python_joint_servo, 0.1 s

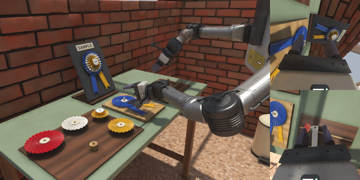R joints 87 40 -97 114 -134 76 83, 568 -152 139, 61 -1 -79, -2 -100 0, 43. L joints 61 42 -81 101 -5 -43 -8, 654 157 95, 92 -26 -30, 29 -7 96, 64. Torso joints 310. Base. Camera 447 1011 488, 19 -90 -39, -98 -20 -1
right.servo_j([1.514, 0.703, -1.687, 1.993, -2.333, 1.321, 1.444])
right.gripper.move(0.043)
left.servo_j([1.060, 0.731, -1.420, 1.759, -0.094, -0.751, -0.139])
left.gripper.move(0.064)
torso.move(0.310)
base.move(0.000, 0.000, 0.000)

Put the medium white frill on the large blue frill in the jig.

left.servo_j([1.115, 0.738, -1.406, 1.681, 0.017, -0.798, -0.166])
left.gripper.move(0.074)
